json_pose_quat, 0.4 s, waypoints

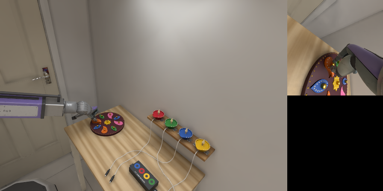R 666 -67 42, 36 -17 -92, 42 91 0, 0, tips 15 37 122, 16 61 122, 7 33 73, -8 29 66, -17 31 58. Base. Camera 293 -934 825, 59 61 -53, 75 -66 8
{"arm": {"position": [0.666, -0.067, 0.042], "rotation": [0.201, 0.211, 0.956, -0.045], "gripper": 0.000, "thumb": [0.015, 0.037, 0.122], "index": [0.016, 0.061, 0.122], "middle": [0.007, 0.033, 0.073], "ring": [-0.008, 0.029, 0.066], "little": [-0.017, 0.031, 0.058]}, "base": [0.000, 0.000, 0.000]}

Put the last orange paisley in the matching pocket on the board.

{"arm": {"position": [0.666, -0.069, 0.042], "thumb": [0.016, 0.044, 0.120], "index": [0.016, 0.056, 0.121], "ring": [-0.008, 0.030, 0.064], "little": [-0.016, 0.031, 0.060]}}
